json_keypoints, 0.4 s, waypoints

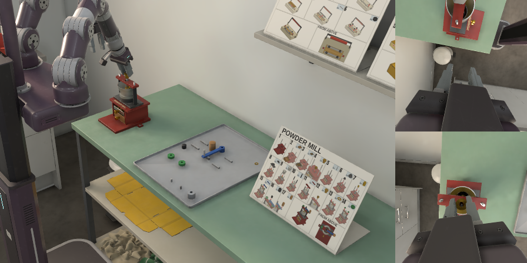R 490 124 1080, 35 9 -93, 27 -96 1, 25. L 453 306 1143, 0 -21 -98, -100 -1 0, 40. Base. Camera -806 -1988 2276, 53 66 -52, 78 -63 0
{"right": {"points": [448.3, 114.1, 1192.6, 483.6, 146.2, 1080.3, 495.8, 102.7, 1080.7]}, "left": {"points": [452.7, 330.8, 1260.6, 423.0, 305.7, 1143.2, 482.8, 306.4, 1143.2]}, "base": [0.0, 0.0, 0.000]}

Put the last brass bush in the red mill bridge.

{"right": {"points": [448.8, 114.5, 1190.5, 485.5, 142.3, 1078.2, 495.2, 107.3, 1078.6]}, "left": {"points": [453.3, 331.1, 1260.3, 423.5, 305.9, 1142.9, 483.3, 306.6, 1142.8]}, "base": [-0.1, 0.1, 0.000]}
